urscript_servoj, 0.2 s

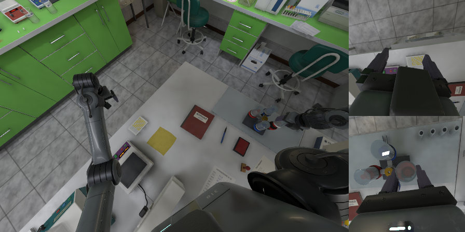R joints 41 129 -105 117 -16 -9 -40, 75 -685 171, 15 -29 -94, -90 -44 0, 47. L joints 45 -4 -15 67 0 -105 15, 663 145 228, 14 10 -98, 4 -99 -10, 94. Torso joints 467. Camera 208 -28 814, 31 -18 -93, -50 -86 0
servoj([0.7073, 2.2503, -1.8307, 2.0381, -0.2828, -0.1627, -0.6994]) # right
rq_move(126) # right
servoj([0.7780, -0.0656, -0.2548, 1.1777, -0.0022, -1.8369, 0.2691]) # left
rq_move(0) # left
set_torso([0.467])

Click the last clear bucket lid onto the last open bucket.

servoj([0.7087, 2.2415, -1.8384, 2.0333, -0.2779, -0.1641, -0.6993]) # right
rq_move(153) # right
